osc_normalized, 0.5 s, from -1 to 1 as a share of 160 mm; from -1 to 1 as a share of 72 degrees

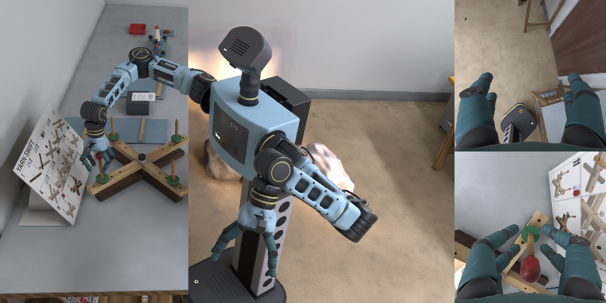R 476 -294 172, 8 9 -99, 75 -66 0, 34, tips 19 -25 131, 19 25 131, -19 25 131, -19 -25 131. L 402 470 436, 42 24 -88, 73 -67 16, 112, tips 19 66 131, 19 -66 131, -19 -66 131, -19 66 131. Base. Camera 810 906 1196, -48 -63 -61, -83 56 7

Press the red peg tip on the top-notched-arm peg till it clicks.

[0.000, 0.001, -0.098, 0.000, 0.000, 0.000, 0.73, 0.000, 0.036, 0.000, 0.000, -0.033, 0.000, 0.000, -0.021, 0.000, 0.000, 0.021, 0.000, 0.000, 0.000, 0.000, 0.000, 0.000, 0.000, -1.00, 0.000, 0.000, 0.000, 0.000, 0.000, 0.000, 0.000, 0.000, 0.000, 0.000, 0.000, 0.000, 0.000, 0.000, 0.000]
